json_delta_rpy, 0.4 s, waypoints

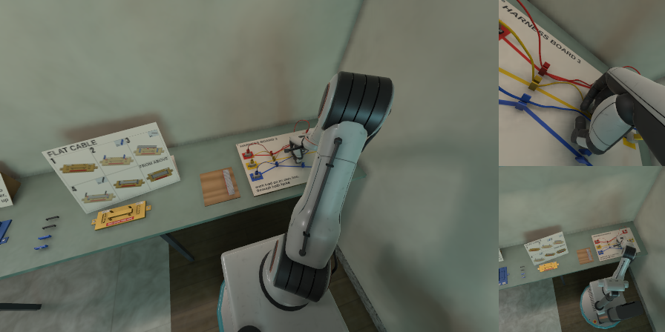R 582 -297 813, -1 -9 -100, 99 -16 0, 4, tips 24 47 154, 25 84 156, 9 61 104, -14 58 93, -30 55 84. Base. Camera 13 134 1580, 59 -18 -79, -29 -96 0

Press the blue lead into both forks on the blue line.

{"arm": {"position": {"x": -4.4, "y": -5.8, "z": -1.2}, "rotation": {"roll": -0.1, "pitch": -0.2, "yaw": -1.4}, "grip": 0.02, "thumb": {"thumb_x": 0.3, "thumb_y": 1.4, "thumb_z": 0.5}, "index": {"index_x": 0.3, "index_y": -0.1, "index_z": 0.9}, "middle": {"middle_x": 0.3, "middle_y": 0.9, "middle_z": 1.3}, "ring": {"ring_x": 0.0, "ring_y": -1.0, "ring_z": 1.0}, "little": {"little_x": 0.4, "little_y": 0.3, "little_z": 0.0}}, "base": {"forward": 0.1, "left": 0.0, "turn_left": 0.0}}
